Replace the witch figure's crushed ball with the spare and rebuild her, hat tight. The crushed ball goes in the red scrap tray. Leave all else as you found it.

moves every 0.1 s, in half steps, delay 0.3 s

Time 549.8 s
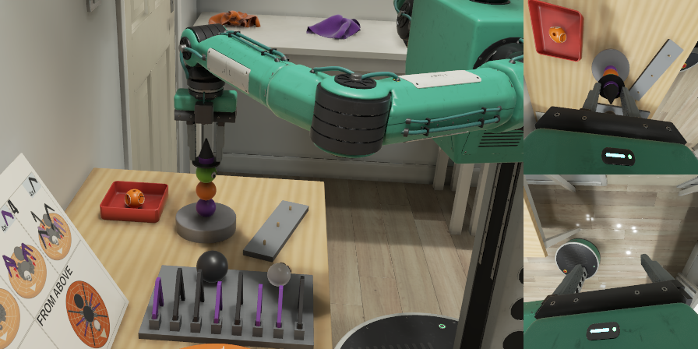C526 R506587708501600500485500599110e587558745 L477634546501600500600499509038e533581472

L502498499500396500500
L502500499500394500500e499492502
L502498499500394500500
L502496499500394500500
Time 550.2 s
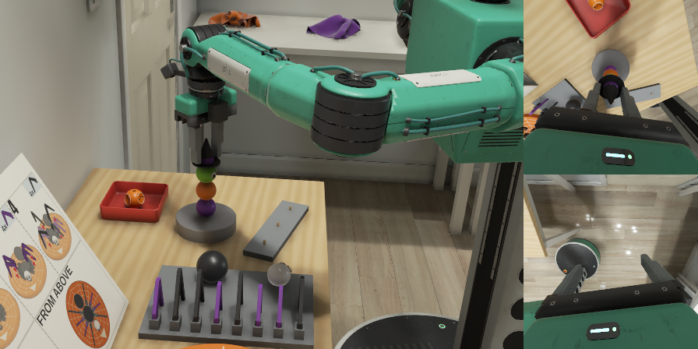C526 R506587708501600500485500599110e587558745 L476634546500600500565500576038e533581472

L502498499500394500500
L501498498500394500500e499496502
L501498498500394500500
L502498499500394500500
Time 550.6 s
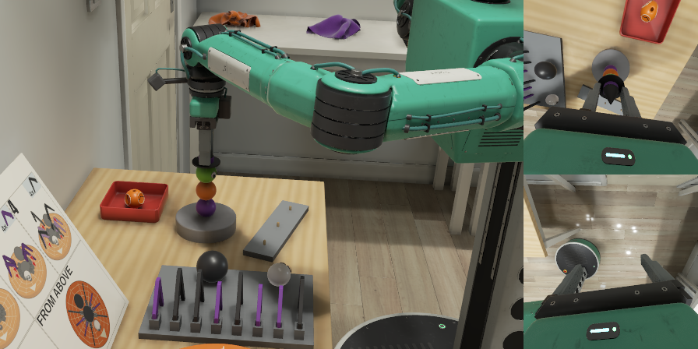C526 R506587708501600500485500599110e587558745 L477634546500600500494500600038e533580472

L502500499500396500500e499494502
L503500497500396500500
L502498499500394500500
L502500499500394500500e499494502
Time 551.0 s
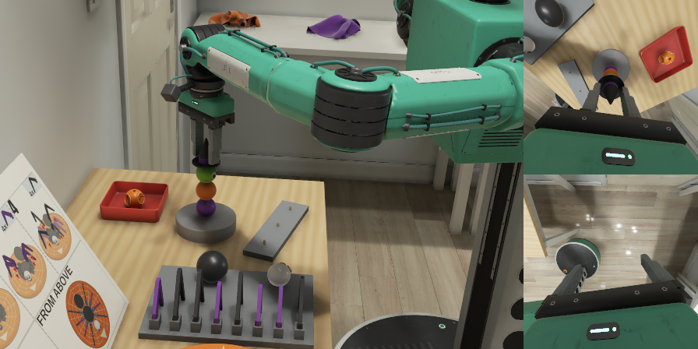C526 R506587708501600500485500599110e587558745 L476634546500600500432501573038e533579472

L502500499499406502500
L502498499499424502500
L502498499500452500500
hold
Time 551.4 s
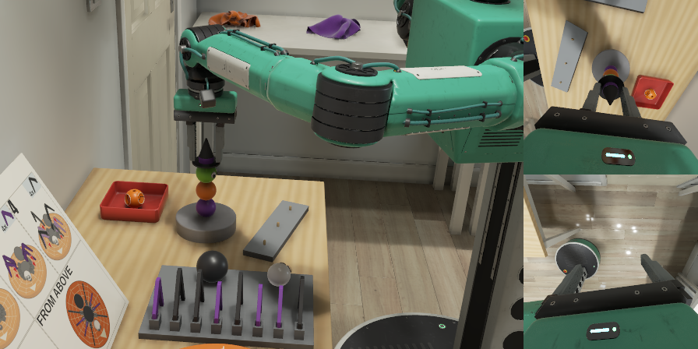C526 R506587708501600500485500599110e587558745 L476635546501600500400501496038e533578472

hold
L502498499500500500482
hold
hold
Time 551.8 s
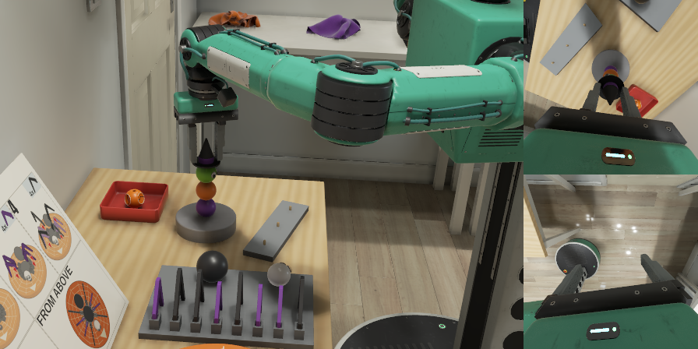C526 R506587708501600500485500599110e587558745 L476635546501600499405500468038e533577472

hold
hold
L502498499500500500492e501480502
Le502454509
Le505436512
